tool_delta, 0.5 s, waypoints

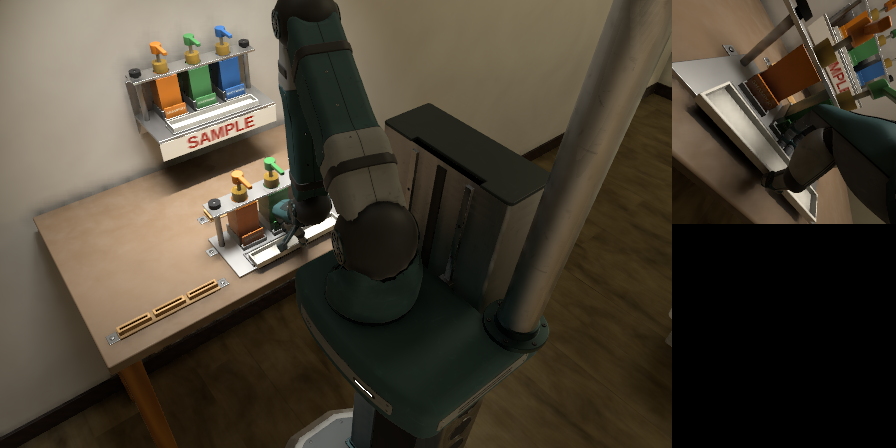R -86 848 891, 16 96 22, -62 -7 78, 35, tips 15 11 124, 21 61 125, 4 61 126. Base. Camera 1720, 1 67 74, 100 -2 0

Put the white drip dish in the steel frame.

R500500500499500501485t499512499i500493498m500497498 B500500500
